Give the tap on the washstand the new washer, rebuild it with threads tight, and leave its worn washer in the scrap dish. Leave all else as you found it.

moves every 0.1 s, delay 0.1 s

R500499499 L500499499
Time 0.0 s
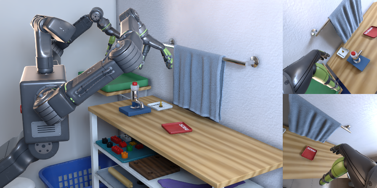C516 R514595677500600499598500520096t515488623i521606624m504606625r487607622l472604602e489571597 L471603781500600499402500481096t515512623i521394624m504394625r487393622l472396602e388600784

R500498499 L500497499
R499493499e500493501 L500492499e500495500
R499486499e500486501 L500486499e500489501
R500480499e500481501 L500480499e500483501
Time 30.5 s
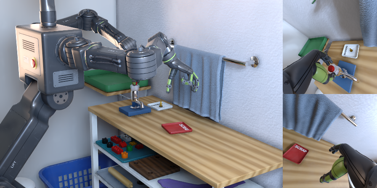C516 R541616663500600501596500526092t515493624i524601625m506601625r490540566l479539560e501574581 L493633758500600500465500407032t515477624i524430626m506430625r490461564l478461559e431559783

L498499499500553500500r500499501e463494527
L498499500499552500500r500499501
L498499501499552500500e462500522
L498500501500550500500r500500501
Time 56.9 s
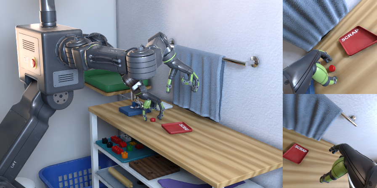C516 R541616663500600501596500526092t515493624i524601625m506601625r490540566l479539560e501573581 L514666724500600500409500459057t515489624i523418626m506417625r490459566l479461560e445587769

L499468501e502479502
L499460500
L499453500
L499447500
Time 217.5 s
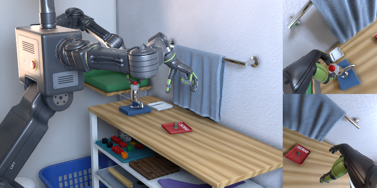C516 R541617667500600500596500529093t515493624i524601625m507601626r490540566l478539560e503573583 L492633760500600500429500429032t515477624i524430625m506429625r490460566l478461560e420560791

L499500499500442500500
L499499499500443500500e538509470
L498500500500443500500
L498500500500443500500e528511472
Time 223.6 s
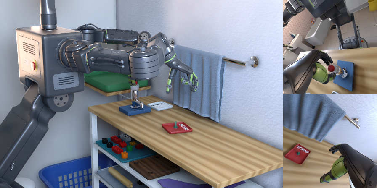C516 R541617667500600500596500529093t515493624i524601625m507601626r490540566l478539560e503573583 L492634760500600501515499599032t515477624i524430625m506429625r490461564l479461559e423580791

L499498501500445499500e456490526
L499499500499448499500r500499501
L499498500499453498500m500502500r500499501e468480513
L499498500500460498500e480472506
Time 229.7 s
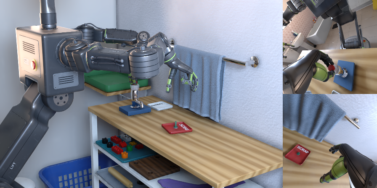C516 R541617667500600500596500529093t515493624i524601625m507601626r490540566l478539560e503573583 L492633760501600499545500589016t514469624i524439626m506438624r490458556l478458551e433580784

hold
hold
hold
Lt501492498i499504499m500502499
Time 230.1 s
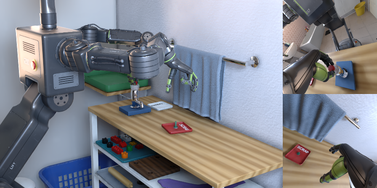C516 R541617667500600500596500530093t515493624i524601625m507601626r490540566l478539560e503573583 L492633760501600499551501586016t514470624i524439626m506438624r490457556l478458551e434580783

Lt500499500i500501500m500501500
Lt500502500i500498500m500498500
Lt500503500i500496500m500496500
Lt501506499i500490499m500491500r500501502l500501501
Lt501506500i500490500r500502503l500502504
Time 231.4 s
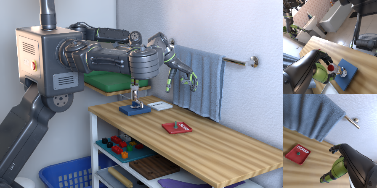C516 R540617667500600500596500530093t515493624i524601625m507601626r490540566l478539560e503573583 L492633760499600501470499595033t515477624i524429625m506428626r490460566l478460559e415578796

L500499500499451499500e467482514
L499499500499459498500m500503499
L498498500500466498500e487472502
L498498500500468499500
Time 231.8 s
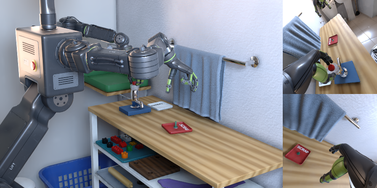C516 R541617667500600500596500529093t515493624i524601625m507601626r490540566l478539560e503574583 L492633760500600500420500559033t515477624i524429625m507429626r490460566l478460559e405568800

L499497501500469499500e500468494
L499498500499471500500m499502499
L498499499499471500500e502495498
L499499499500470500500m500499500e502511502
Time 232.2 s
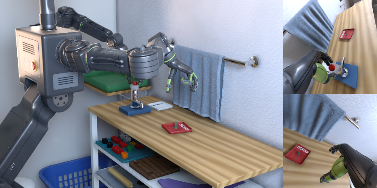C516 R541617667500600500596500530093t515493624i524601625m507601626r490540566l478539560e503574583 L492633759500600500402500519032t515477624i524429625m506431625r490460566l478460559e404559798

L500499500500467500500m500499501
L500498500500461499500
L500498500500456499500
L500498500500451499500e534500484
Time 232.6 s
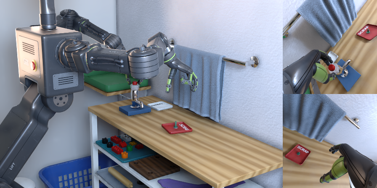C516 R541617667500600500596500530093t515493624i524601625m507601626r490540566l478539560e503574583 L492633760500600500407500463032t515477624i524429625m506430625r490460566l478460559e410563797

L500499499500446500500
L500499499500444500500e545500472
L499500500500443500500
L498499500500443500500e538507470
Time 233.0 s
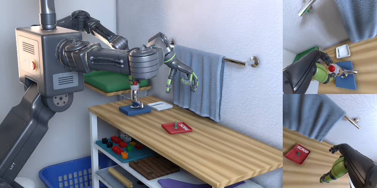C516 R541617667500600500596500529093t515493624i524601625m507601626r490540566l478539560e503574583 L492633760501600500463500407032t515477624i524429625m506430625r490460566l478460559e428563786

L498500500500443500500
L498500500500443501500e530507470
L498500499500447501500e525495469
L499498499500467500500
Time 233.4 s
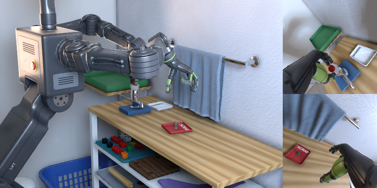C516 R541617667500600500596500529093t515493624i524601625m507601626r490540566l478539560e503574583 L492634760500600500544500410032t515477624i524429625m506430625r490460566l478460559e441565774

Le505496492
hold
hold
Lt500495500i500505500m500505500
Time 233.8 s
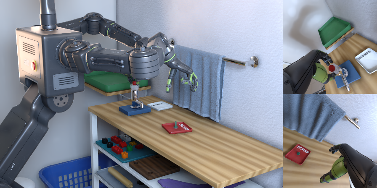C516 R541617667500600500596500530093t515493624i524601625m507601626r490540566l478539560e503574583 L492633759500600500553500415032t515477624i524429625m506430625r490460566l478460559e442564772

hold
Lt500495500i500505500m500505500
Lt500495500i500505500m500505500
Lt500495500i500505500m500505500
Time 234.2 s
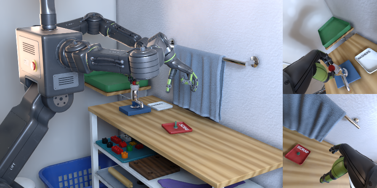C516 R541617667500600500596500530093t515493624i524601625m507601626r490540566l478539560e503574583 L492633759500600500552500415020t515471625i524435625m506436626r490460566l478460559e442564772

Lt500495500i500505500m500506500
Lt500498499i499501500m500502499
Lt501493498i499503499m500503498r500500499l501500499
Lt501487496i499505498m500505497r500500497l501500497
Lt501484495i499507498m500507497
L499499500500503500500i499506498r500500497l501500497
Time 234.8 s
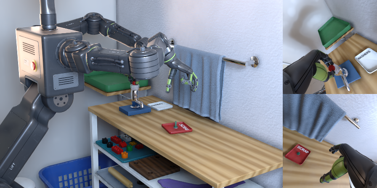C516 R541617667500600500596500530093t515493624i524601625m507601626r490540566l478539560e503574583 L492633759500600500552500415017t515470624i524438625m506438625r490460564l479460557e442564772

L499498501500523500500i499507498m500508497r500500497
L499498501500545500500l500500498
L498498501500554500500r500500497l500500498e476482522
L499498501500556500500
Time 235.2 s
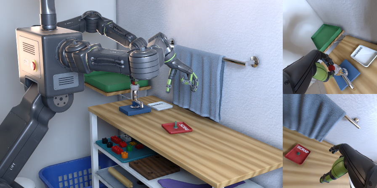C516 R541617667500600500596500530093t515493624i524601625m507601626r490540566l478539560e503574583 L492633759500600500510500401016t515469624i524438625m506438625r490460561l479460555e435559778

L499498501500556500500r500499497l500499498
L499498501500556500500e462493529
L499499501500556500500
L498499501500556500500r499499498l500499498e457499526
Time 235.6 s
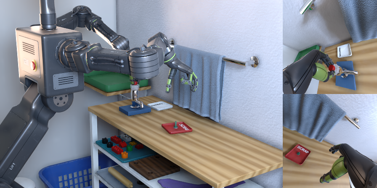C516 R541617667500600500596500530093t515493624i524601625m507601626r490540566l478539560e503573583 L492633760500600500433500426016t515469624i524439625m506439625r490459558l479459552e420556790

L498499501499552500500
L498499500499548500500e471498513
L498499501499542500500r500498499e484492504
L498499501500534500500
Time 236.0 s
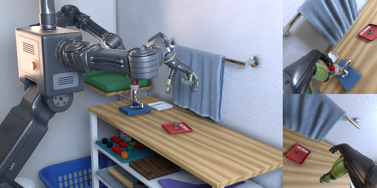C516 R541617667500600500596500529093t515493624i524601625m507601626r490540566l478539560e503574583 L492633759500600500400500493016t516469624i524438625m507438626r490458556l478458551e407555796

L498499501500528500500
L499499501499526500500e495517507
L499500501499528500500e494537512
L499500501499530501500e498543510
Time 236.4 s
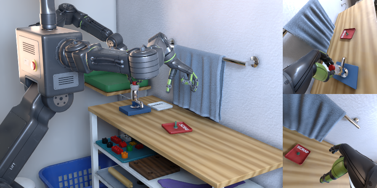C516 R541617667500600500596500529093t515493624i524601625m507601626r490540566l478539560e503574583 L492633759500600500407500536016t516469624i524438625m507438626r490457556l478458551e404561799

L498500501500532501500
L498501501500535501500
L498501501501541501500
L498501501500547501500
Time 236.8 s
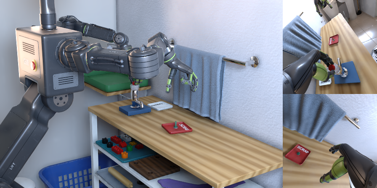C516 R541617667500600500596500530093t515493624i524601625m507601626r490540566l478539560e503574583 L492633760500600500436500577016t516468624i524438625m507438626r490457556l478458551e409575799

L498501500500552501500e539514481
L497501500500555501500
L497501500501556501500
L497500500501555501500e547499464
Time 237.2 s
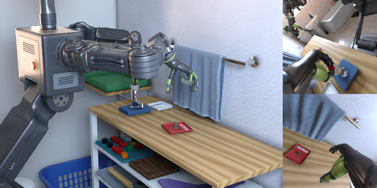C516 R541617667500600500596500529093t515493624i524601625m507601626r490540566l478539560e503574583 L492633760500600500509500600016t515469624i524438625m506438625r490457556l478458551e427580789

L497500500501538501500
L497500500501515501500
L497500501501503500500
hold
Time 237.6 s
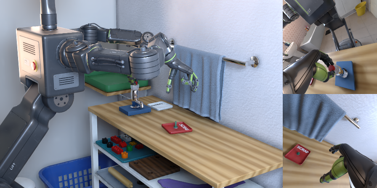C516 R541617667500600500596500529093t515493624i524601625m507601626r490540566l478539560e503574583 L492633759500600499551501586016t515470624i524439625m506439625r490457556l478458551e434579783

Lt502487497i499504499m500505498
Lt501495499i500502499m500502499
Lt500501500i500499500m500499500
Lt500502500i500497500m500497500
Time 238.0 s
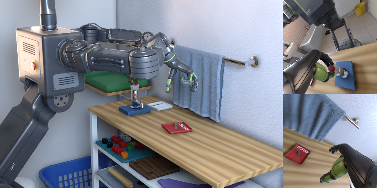C516 R541617667500600500596500530093t515493624i524601625m507601626r490540566l478539560e503574583 L492633759500600499551501586018t514471625i524439625m506438625r490457556l478458551e434579782

Lt500504500i500495500m500495500
Lt501506500i500492500m500491500r500502504l500501503
Li500492500m500491500
L499499500t501502500i500494500m500492500r500502507l501502506
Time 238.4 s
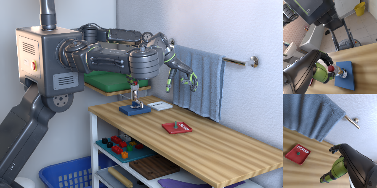C516 R541617667500600500596500530093t515493624i524601625m507601626r490540566l478539560e503574583 L492633760500600500551500586031t515477625i524431625m506430625r490458559l478459553e434579783

L499499500500499500500i500498501r500500504l500501504
L499499500500481500500m500501500r500500504l500500502
L499499501500458499500i500501500l500500502
L498499502500447499500m500503501r500500502e456497534
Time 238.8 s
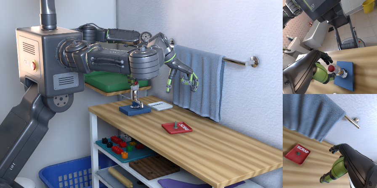C516 R541617667500600500596500529093t515493624i524601625m507601626r490540566l478539560e503574583 L492633760500600500523500597034t515477624i524429626m506428625r490459564l478460557e428580788

L498498501500444499500
L499498500500445499500m500502500r500501501l501500501
L500499500500446498500r500501501l501500501e462483518
L500499500499453498500
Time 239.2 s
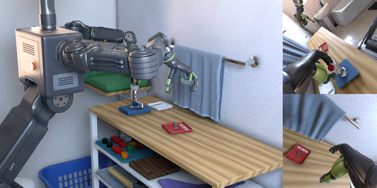C516 R541617667500600500596500530093t515493624i524601625m507601626r490540566l478539560e503574583 L492633760499600501445499584033t515477625i524430625m506428626r490460565l479461559e409575799

L499498500499462498500m500502499r500500501l500500501e481472505
L498498500500467499500m500502499
L499497500500469499500
L499498499499471499500
